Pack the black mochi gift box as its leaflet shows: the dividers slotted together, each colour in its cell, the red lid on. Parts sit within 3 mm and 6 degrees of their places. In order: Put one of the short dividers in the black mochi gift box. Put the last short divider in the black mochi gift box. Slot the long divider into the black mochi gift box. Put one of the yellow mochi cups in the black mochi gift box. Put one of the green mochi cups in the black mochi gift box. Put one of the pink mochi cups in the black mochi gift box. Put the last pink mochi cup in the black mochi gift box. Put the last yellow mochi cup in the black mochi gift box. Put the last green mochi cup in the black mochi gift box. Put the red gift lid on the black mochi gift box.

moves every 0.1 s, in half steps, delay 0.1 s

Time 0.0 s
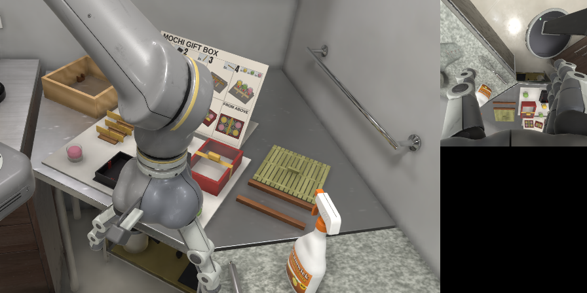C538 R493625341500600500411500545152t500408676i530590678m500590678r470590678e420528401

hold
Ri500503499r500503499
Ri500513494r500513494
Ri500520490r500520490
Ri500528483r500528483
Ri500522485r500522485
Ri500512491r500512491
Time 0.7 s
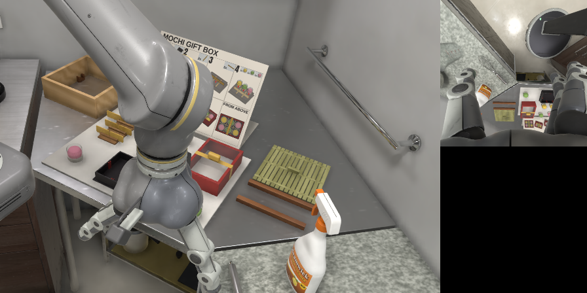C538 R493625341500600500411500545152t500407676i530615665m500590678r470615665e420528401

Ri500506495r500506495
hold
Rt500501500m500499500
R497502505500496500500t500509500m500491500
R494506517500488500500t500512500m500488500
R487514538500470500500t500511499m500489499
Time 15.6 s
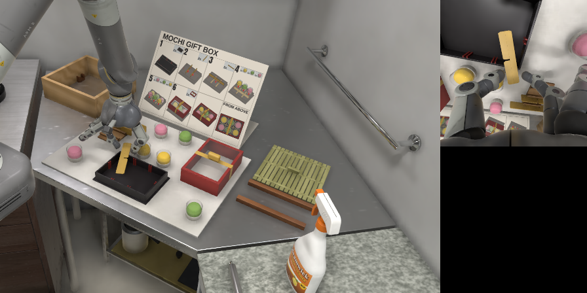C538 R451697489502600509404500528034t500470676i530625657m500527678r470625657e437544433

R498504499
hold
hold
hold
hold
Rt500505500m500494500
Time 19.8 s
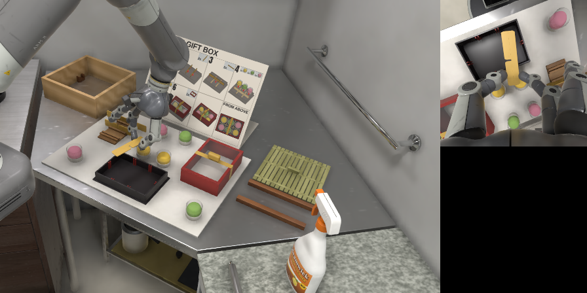C538 R464684482472595489440491580022t500475676i530607671m500520678r470600673e447549429

R539500474500560500500
R539500474502558501500
R539500474501558503500
R538500476501558503500
R540500476502558501500
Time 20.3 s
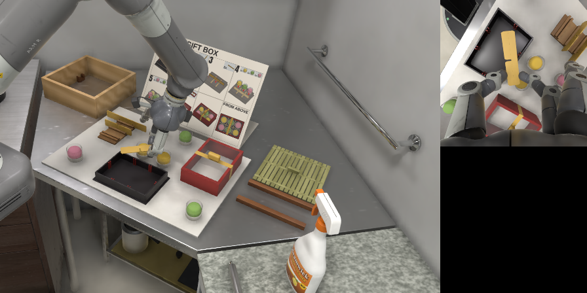C538 R474684476470595507494491599022t500475676i530607671m500520678r470600673e449547421

R538500476502558501500
R539500474500558500500
R538500476500560500500
R538498476503560499500
R535500477503558499500
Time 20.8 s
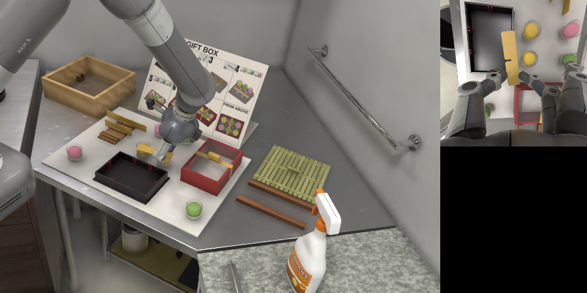C538 R485684469478595523549491587022t500475676i530607671m500520678r470600673e448545415

R536500475502558501500
R537500477502558501500
R537500477501558498500
R535500477501560498500
R534500478501560498500
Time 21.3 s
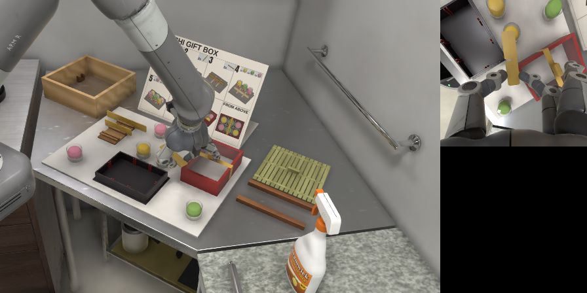C538 R496684463494595532588490546022t500475676i530607671m500520678r470600673e446542411

R536500479501558498500
R536500479500558500500
R537500477500558500500
R536500479501558498500
R536500479501558498500
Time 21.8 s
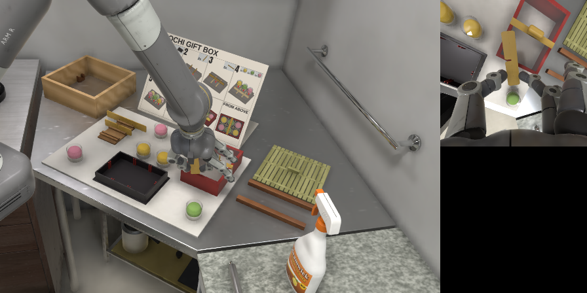C538 R507684457513594531599490490022t500475676i530607671m500520678r470600673e443540413

R535498481499558497500
R533500482499554497500
R526502486499544497500
R518512490499528497500
R508524497498512499500
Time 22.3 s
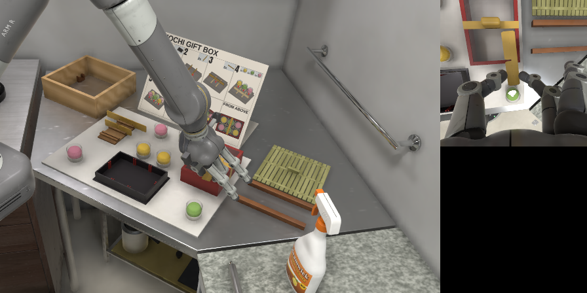C538 R516685452527594521583489445022t500475676i530607671m500521678r470600673e439541421

R501526498
R500518500
R498510499
hold
hold
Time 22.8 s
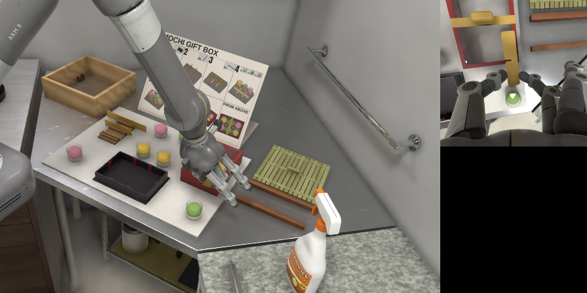C538 R516690451527594520581488443022t500475676i530607671m500520678r470600673e443543423

hold
hold
Rm500494499
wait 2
R500504500502500501500
R502508501503500503500
